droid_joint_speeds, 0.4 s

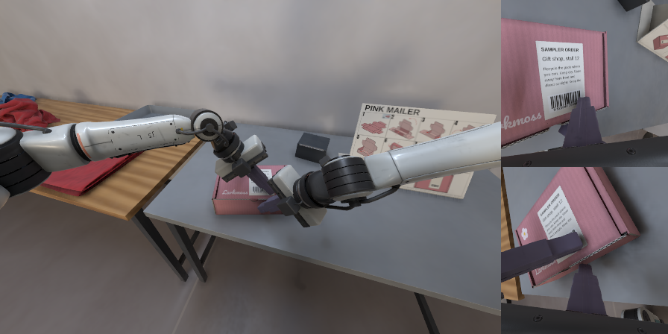R joints 118 36 -127 127 -116 35 -36, 445 -38 844, 39 44 -81, -51 -63 -59, 0. L joints 92 26 -93 91 -73 55 -114, 491 -58 871, 4 -59 -81, 8 -80 59, 0. Torso joints 259. Base. Head 0 40. Camera 154 0 1238, 77 0 -64, 0 -100 0

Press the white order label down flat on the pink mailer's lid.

[0.00, 0.00, 0.00, 0.00, -0.01, 0.00, 0.01, 1.00, 0.15, -0.29, 0.00, -0.83, 0.10, 0.60, -0.44, 1.00, 0.001, 0.000, 0.000, 0.000, 0.00, 0.00]
